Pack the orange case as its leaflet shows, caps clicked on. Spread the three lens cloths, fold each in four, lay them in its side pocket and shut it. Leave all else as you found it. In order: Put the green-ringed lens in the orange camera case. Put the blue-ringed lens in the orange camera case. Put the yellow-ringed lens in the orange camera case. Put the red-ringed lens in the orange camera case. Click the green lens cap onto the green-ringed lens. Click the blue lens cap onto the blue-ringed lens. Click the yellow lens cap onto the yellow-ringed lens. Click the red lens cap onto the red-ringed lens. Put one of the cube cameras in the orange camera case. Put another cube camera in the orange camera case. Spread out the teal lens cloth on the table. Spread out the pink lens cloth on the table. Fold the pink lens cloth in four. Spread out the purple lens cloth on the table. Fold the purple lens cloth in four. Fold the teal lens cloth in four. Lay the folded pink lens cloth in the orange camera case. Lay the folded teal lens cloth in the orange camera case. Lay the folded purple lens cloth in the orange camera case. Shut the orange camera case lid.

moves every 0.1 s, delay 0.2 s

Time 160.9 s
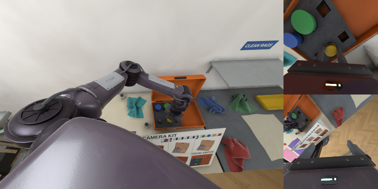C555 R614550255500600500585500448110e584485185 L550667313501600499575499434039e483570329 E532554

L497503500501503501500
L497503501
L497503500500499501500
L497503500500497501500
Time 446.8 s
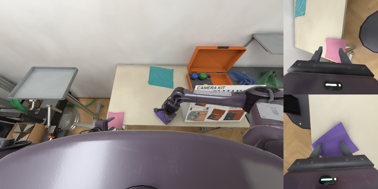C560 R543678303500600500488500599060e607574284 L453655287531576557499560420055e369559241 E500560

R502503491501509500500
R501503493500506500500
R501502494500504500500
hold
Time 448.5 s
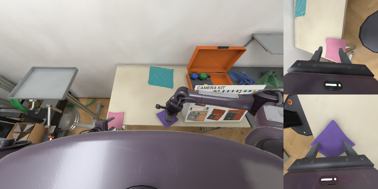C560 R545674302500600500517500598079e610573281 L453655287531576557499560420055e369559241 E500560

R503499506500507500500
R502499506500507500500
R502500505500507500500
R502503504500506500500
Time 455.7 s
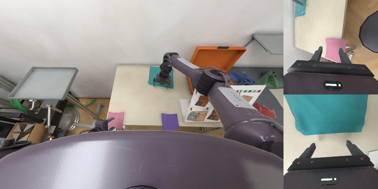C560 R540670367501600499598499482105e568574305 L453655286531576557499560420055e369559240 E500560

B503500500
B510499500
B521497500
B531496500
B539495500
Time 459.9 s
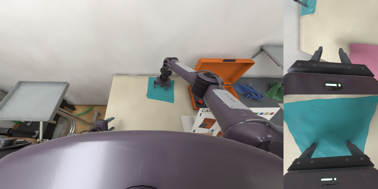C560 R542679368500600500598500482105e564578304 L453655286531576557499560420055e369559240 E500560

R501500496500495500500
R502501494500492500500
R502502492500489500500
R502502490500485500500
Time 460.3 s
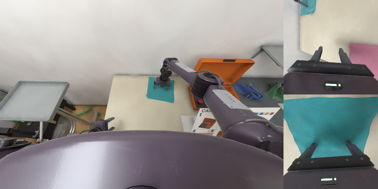C560 R542679367500600500599500490105e566578304 L453655286531576557499560420055e369559240 E500560

R502503489500483500500
R502503489500482500500
R503503489499482500500
R503503489499482500500
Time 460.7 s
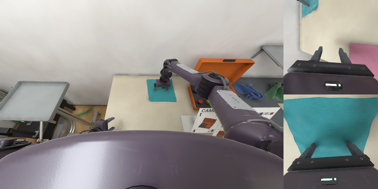C560 R542679364500600501599500514105e571578304 L453655287531576557499560420055e369559241 E500560

R502503489500482500500
R502503489500482500500
R502504490500483500500
R502504493500483500500
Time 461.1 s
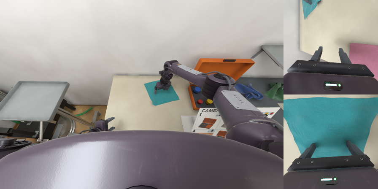C560 R542679360500600500592500540105e576577303 L453655287531576557499560420055e369559241 E500560

R502503496499482500500
R502503498499482500500
R501503498500482500500
R501503498500482500500
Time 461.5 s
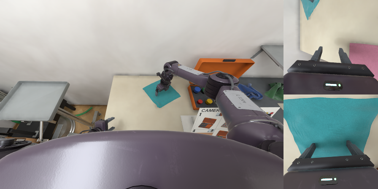C560 R543679359500600500578500562105e577576303 L453655287531576557499560420055e369559241 E500560

R502503498500482500500
R502504498500482500500
R502504497500482500500
R502504498500482500500
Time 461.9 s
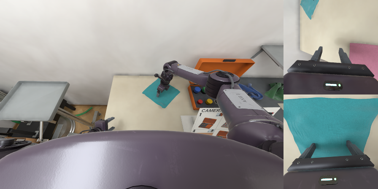C560 R543679359500600500559500581105e577574304 L453655287531576557499560420055e369559241 E500560

R502503498500482500500
R502503498500482500500
R501503498500482500500
R501503498500481500500
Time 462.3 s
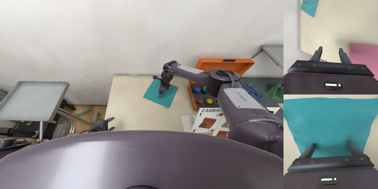C560 R543679359500600500536500593105e577573304 L453655287531576557499560420055e369559241 E500560

R500504497500482500500
R499503496500482500500
R498503496500482500500
R498503496500482500500
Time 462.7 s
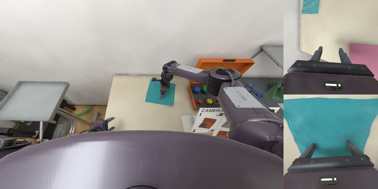C560 R542679358500600500509500600105e577571305 L453655287531576557499560420055e369559241 E500560

R496503495500482500500
R495503494500482500500
R495503494500482500500
R495503494500482500500
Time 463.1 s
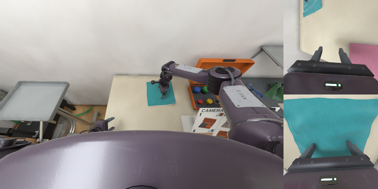C560 R540679357500600500483500598105e576570305 L453655287531576557499560420055e369559241 E500560

R495503493500482500500
R494503493500482500500
R493503493500482500500
R492503493500482500500
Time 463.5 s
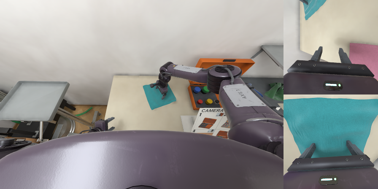C560 R538679355500600500457500590105e576568306 L453655287531576557499560420055e369559241 E500560

R492503492500482500500
R492503492500482500500
R491503492499482500500
R490503491499482500500
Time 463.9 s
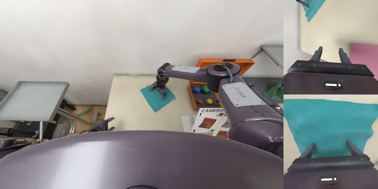C560 R534679353501600500435500576105e574567307 L453655287531576557499560420055e369559241 E500560

R490503491500482500500
R490503491500482500500
R490503491499482500500
R489503491499482500500
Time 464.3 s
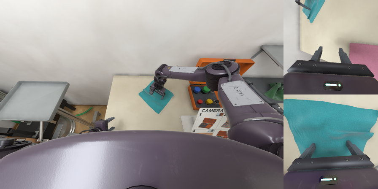C560 R529679350500600500417500555105e572565308 L453655287531576557499560420055e369559241 E500560

R488503490500482500500
R488503490500482500500
R488503490500482500500
R488503490499482500500
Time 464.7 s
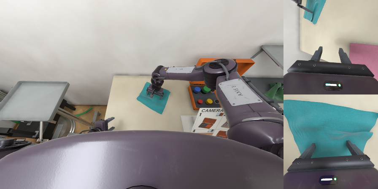C560 R524679347500600500405500531105e570564309 L453655287531576557499560420055e369559241 E500560

R489503491499484500500
R490503492500486500500
R493503493500490500500
R496503495500494500500
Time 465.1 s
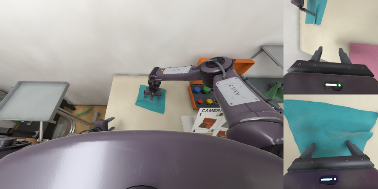C560 R519679344500600500400500508105e566563310 L453655287531576557499560420055e369559241 E500560

R498503496500496500500
hold
hold
hold
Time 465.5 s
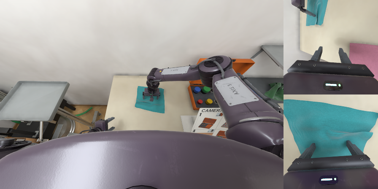C560 R518679343500600501400500501105e566562310 L453655287531576557499560420055e369559241 E500560

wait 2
R500503499
R501502500
R502502502
R503503506500499500500
R503503509500498500500
R504502511
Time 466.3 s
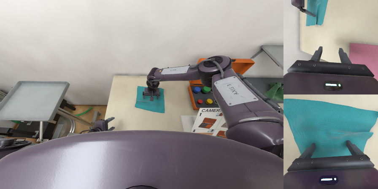C560 R518679345500600500400500501105e565563310 L453655287531576557499560420055e369559241 E500560

R505503512500498500500
R506503514
R506503513500498500500
R505503512
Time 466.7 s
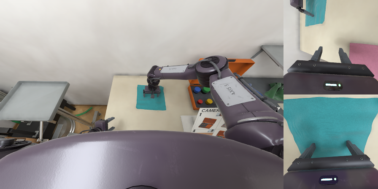C560 R520679350500600500400500498105e562563310 L453655287531576557499560420055e369559241 E500560

R505503510500499500500
R504503508500499500500
R503503505501499500500
R503502503
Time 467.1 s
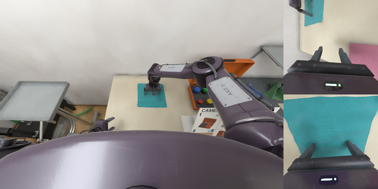C560 R521679355500600499400500496105e560564310 L453655287531576557499560420055e369559241 E500560

hold
hold
hold
R502499500 L502500501500500500481
